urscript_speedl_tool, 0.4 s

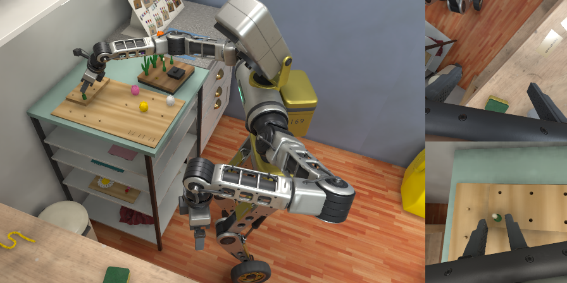R -482 963 1162, -51 86 6, 10 0 99, 30. L 0 822 461, 0 100 0, 11 0 -99, 110. Base. Camera 1056, 4 74 67, 100 -5 0

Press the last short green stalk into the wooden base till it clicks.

speedl(in_tool([0.001, 0.000, 0.066, 0.00, 0.00, 0.00]), a=5) # right
rq_move(185) # right
speedl(in_tool([0.000, 0.000, 0.000, 0.00, 0.00, 0.00]), a=5) # left
rq_move(0) # left
set_base([0.000, 0.000, 0.000])
